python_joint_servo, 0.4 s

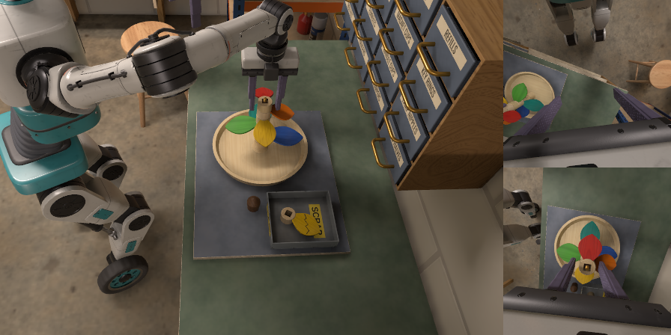R joints -40 135 33 87 -56 77 -41, 492 -363 1007, 0 0 -100, 88 -48 0, 56. L joints 121 4 -95 73 -60 97 -111, 440 -28 1103, 0 0 -100, 0 100 0, 128. Torso joints 335. Camera 37 -935 1762, 34 46 -82, 84 -54 5
right.servo_j([-0.704, 2.356, 0.574, 1.518, -0.969, 1.345, -0.710])
right.gripper.move(0.056)
left.servo_j([2.106, 0.072, -1.655, 1.271, -1.048, 1.687, -1.933])
left.gripper.move(0.128)
torso.move(0.335)

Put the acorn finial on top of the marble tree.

right.servo_j([-0.681, 2.352, 0.611, 1.488, -0.966, 1.416, -0.736])
left.servo_j([2.105, 0.072, -1.655, 1.272, -1.048, 1.686, -1.933])
